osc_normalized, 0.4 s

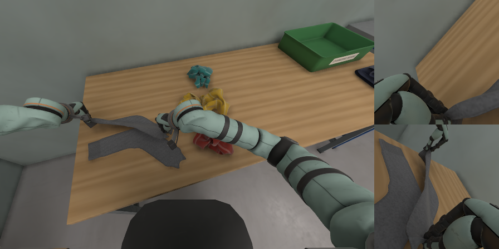R 426 85 70, 6 6 -100, 62 78 8, 0, tips 12 33 105, 18 41 105, 2 40 105. L 481 401 71, 7 3 -100, -95 -30 -7, 0, tips 13 -30 106, 18 -42 105, 5 -42 106. Base. Head 0 48. Camera 147 2 535, 55 0 -84, 0 -100 0

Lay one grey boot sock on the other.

[-0.239, -0.080, -0.096, 0.015, -0.011, 0.083, 1.00, 0.000, 0.000, 0.000, 0.000, 0.000, 0.000, 0.000, 0.000, 0.000, -0.338, -0.066, -0.095, 0.009, -0.016, 0.083, 1.00, 0.000, 0.000, 0.000, 0.000, 0.000, 0.000, 0.000, 0.000, 0.000, 0.000, 0.000, 0.000, 0.000, 0.000]
